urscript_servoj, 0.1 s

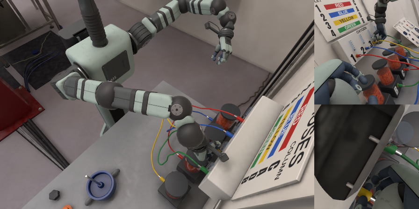R joints 117 -4 47 28 57 -60 73, 678 -36 267, 39 80 -47, -8 -48 -88, 2, tips 14 28 90, 16 48 91, 5 38 52, -9 37 47. L joints 152 78 46 97 44 -48 -74, 465 303 286, -2 -53 -85, -76 56 -33, 14, tips 14 -21 90, 14 -58 92, 6 -36 62, -8 -33 55. Torso joints 730. Base. Camera 675 -316 861, -38 40 -83, 75 66 -3
servoj([2.0498, -0.0680, 0.8160, 0.4840, 0.9901, -1.0416, 1.2663]) # right
rq_move(249) # right
set_thumb([0.014, 0.028, 0.090]) # right
set_index([0.016, 0.048, 0.091]) # right
set_middle([0.005, 0.038, 0.052]) # right
set_ring([-0.009, 0.037, 0.047]) # right
servoj([2.6452, 1.3538, 0.8081, 1.6911, 0.7704, -0.8321, -1.2987]) # left
rq_move(212) # left
set_thumb([0.014, -0.021, 0.090]) # left
set_index([0.014, -0.058, 0.092]) # left
set_middle([0.006, -0.036, 0.062]) # left
set_ring([-0.008, -0.033, 0.055]) # left
set_torso([0.730])
set_base([0.000, 0.000, 0.0000])

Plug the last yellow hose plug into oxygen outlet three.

servoj([2.0200, -0.1044, 0.6990, 0.4087, 0.8640, -1.1406, 1.3584]) # right
rq_move(255) # right
set_thumb([0.018, 0.044, 0.081]) # right
set_index([0.019, 0.033, 0.082]) # right
servoj([2.6355, 1.3461, 0.8069, 1.6838, 0.7596, -0.8348, -1.2961]) # left
rq_move(211) # left
